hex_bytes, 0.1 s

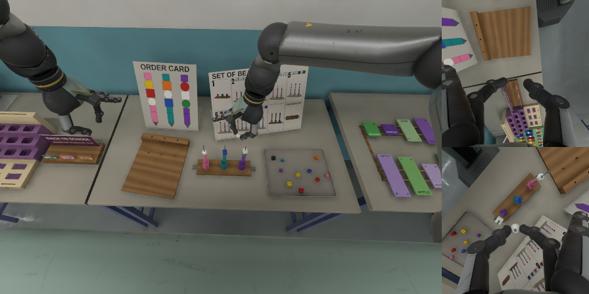R 64 539 381, -18 98 -9, -74 -7 67, 12, tips 0 -16 145, 23 96 135, 0 14 147, -23 91 138. L -361 432 336, 1 100 0, -33 0 -94, 27, tips 0 23 144, 23 -100 131, 0 -22 146, -23 -102 129. Base. Head 2 59. Camera 765, 0 86 52, 100 0 0

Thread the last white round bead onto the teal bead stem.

87183D846805800860FFF800800800800800800800800800800800800800800800800800800C89800800800800800800800800800800800800800800800800800
